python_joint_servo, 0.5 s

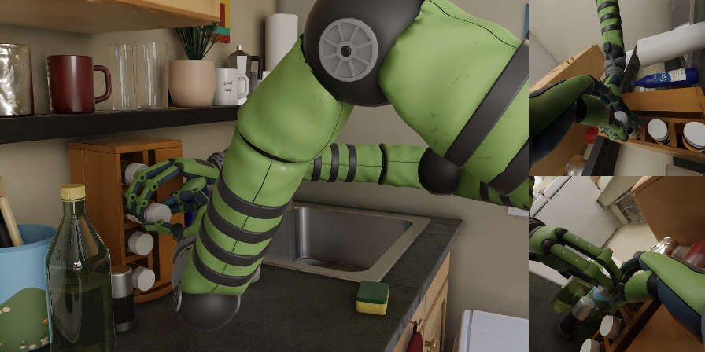R joints 22 80 73 58 -15 36 -84, 855 29 167, 35 63 -69, 15 69 71, 36, tips 12 23 148, 25 71 144, 6 77 145. L joints -8 53 -8 98 -46 -77 -53, 820 46 176, 98 -21 0, 18 84 -51, 35, tips 14 -18 147, 23 -69 144, 6 -68 144. Torso joints 494. Camera 283 655 388, 48 -86 -17, -87 -49 0
right.servo_j([0.390, 1.392, 1.281, 1.009, -0.269, 0.625, -1.462])
right.gripper.move(0.036)
right.move_thumb(0.012, 0.023, 0.148)
right.move_index(0.025, 0.071, 0.144)
right.move_middle(0.006, 0.077, 0.145)
left.servo_j([-0.131, 0.917, -0.144, 1.707, -0.800, -1.340, -0.928])
left.gripper.move(0.035)
left.move_thumb(0.014, -0.018, 0.147)
left.move_index(0.023, -0.069, 0.144)
left.move_middle(0.006, -0.068, 0.144)
torso.move(0.494)

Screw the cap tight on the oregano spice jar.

right.servo_j([0.390, 1.391, 1.281, 1.008, -0.269, 0.628, -1.461])
right.gripper.move(0.021)
right.move_thumb(0.017, 0.057, 0.144)
right.move_index(0.021, 0.044, 0.134)
right.move_middle(0.005, 0.058, 0.139)
left.servo_j([-0.204, 0.866, -0.239, 1.712, -0.891, -1.201, -1.037])
left.gripper.move(0.020)
left.move_thumb(0.018, -0.055, 0.145)
left.move_index(0.020, -0.043, 0.134)
left.move_middle(0.006, -0.054, 0.139)
